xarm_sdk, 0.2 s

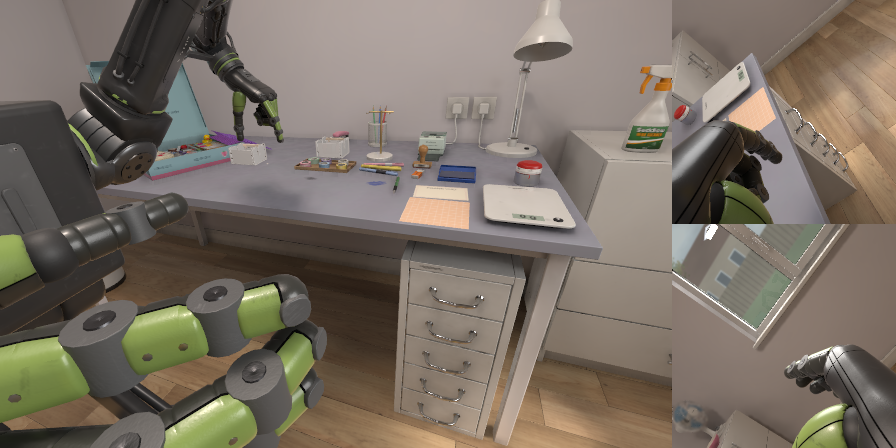R 458 -37 1009, 49 87 6, 87 -49 2, 96, tips 15 -12 123, 21 106 124, 4 106 125, -13 107 122, -28 104 102. L 131 484 937, 0 0 -100, -100 0 0, 61, tips 15 5 124, 15 -98 125, 6 -43 74, -10 -40 67, -21 -39 60. Camera 553 -120 1075, -34 82 -45, 93 36 -5
right.set_servo_cartesian([458.1, -37.3, 1009.2, 16.1, -86.4, -135.4])
right.set_gripper_position(850)
right.move_thumb(14.9, -12.0, 123.1)
right.move_index(21.1, 105.6, 124.2)
right.move_middle(3.9, 106.3, 125.3)
right.move_ring(-12.6, 106.7, 121.6)
right.move_little(-28.2, 104.3, 102.2)
left.set_servo_cartesian([131.1, 483.6, 937.3, -180.0, 0.0, -89.9])
left.set_gripper_position(536)
left.move_thumb(15.3, 5.0, 124.1)
left.move_index(15.5, -97.7, 125.0)
left.move_middle(6.0, -43.4, 74.4)
left.move_ring(-9.8, -40.3, 66.6)
left.move_little(-21.5, -38.6, 60.0)

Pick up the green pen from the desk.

right.set_servo_cartesian([458.3, -37.2, 1009.1, 15.7, -86.4, -134.9])
left.set_servo_cartesian([154.1, 516.2, 929.7, -180.0, 1.1, -89.3])
left.set_gripper_position(388)
left.move_thumb(15.3, -6.7, 120.0)
left.move_index(15.5, -83.6, 115.9)
left.move_middle(5.9, -43.2, 74.8)
left.move_ring(-9.8, -40.4, 66.1)
left.move_little(-21.3, -38.6, 59.7)
